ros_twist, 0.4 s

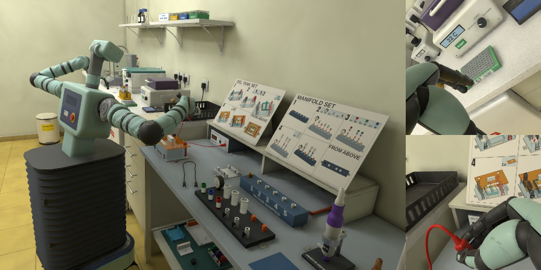R 461 -314 213, 18 78 -60, 97 -22 0, 8, tips 11 29 104, 17 49 105, 3 50 105. L 326 455 246, 0 0 -100, -100 0 0, 81, tips 13 10 103, 18 -89 104, 3 -90 105. Base. Camera -493 -1420 596, 66 69 -32, 73 -68 5

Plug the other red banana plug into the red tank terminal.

right_twist: {linear: {x: -0.022, y: -0.016, z: -0.031}, angular: {x: 0.22, y: -0.06, z: -0.02}}
right_gripper: {position: 0.000}
right_thumb: {thumb_x: 0.000, thumb_y: 0.000, thumb_z: 0.000}
right_index: {index_x: 0.000, index_y: 0.000, index_z: 0.000}
right_middle: {middle_x: 0.000, middle_y: 0.000, middle_z: 0.000}
left_twist: {linear: {x: 0.000, y: 0.000, z: 0.000}, angular: {x: 0.00, y: 0.00, z: 0.00}}
left_gripper: {position: 0.081}
left_thumb: {thumb_x: 0.000, thumb_y: 0.000, thumb_z: 0.000}
left_index: {index_x: 0.000, index_y: 0.000, index_z: 0.000}
left_middle: {middle_x: 0.000, middle_y: 0.000, middle_z: 0.000}
cmd_vel: {linear: {x: 0.000, y: 0.000}, angular: {z: 0.000}}
